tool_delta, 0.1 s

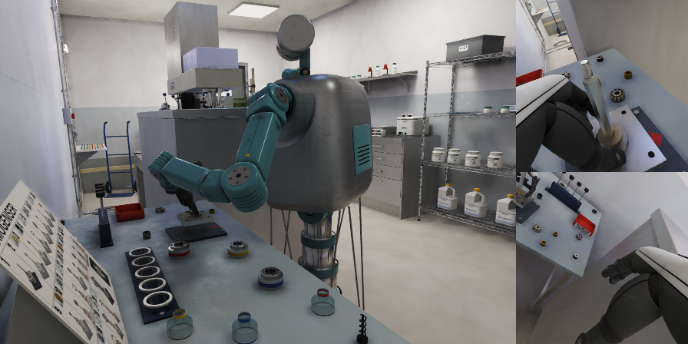R 56 45 1552, 0 100 0, -98 0 -20, 96, tips 15 -12 123, 21 106 124, 4 106 125. L -222 310 1079, 40 89 21, 44 1 -90, 29, tips 15 -17 124, 15 -77 125, 6 -43 74. Base. Camera 393, -1 18 98, 100 3 0

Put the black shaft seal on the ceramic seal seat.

Rt500500500i500500500m500500500 L509500482500500500499t500500500i500500500m500500499 B500500500
